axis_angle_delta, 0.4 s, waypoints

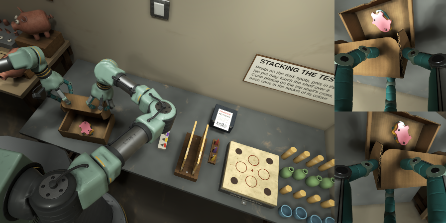R 496 -80 196, -5 30 -95, 29 92 27, 43, tips 0 -32 146, 26 13 145, -25 13 145. L 495 78 196, -4 -29 -96, -31 91 -26, 43, tips 0 32 146, 27 -14 145, -24 -12 145. Base. Camera -16 -445 1034, 54 6 -84, 19 -98 6

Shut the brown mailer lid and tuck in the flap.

right position: -3.1 0.4 -1.5; rotation: 0.04 -0.99 0.11 10.6; gripper: 4.6; thumb: 0.0 0.1 0.0; index: 0.1 0.4 0.1; middle: -0.2 0.1 0.0
left position: -2.9 -0.6 -1.5; rotation: -0.08 -0.99 -0.15 10.6; gripper: 4.3; thumb: 0.0 -0.3 0.0; index: 0.0 -0.1 0.1; middle: 0.0 -0.1 0.1
base: 0.0 0.0 0.0
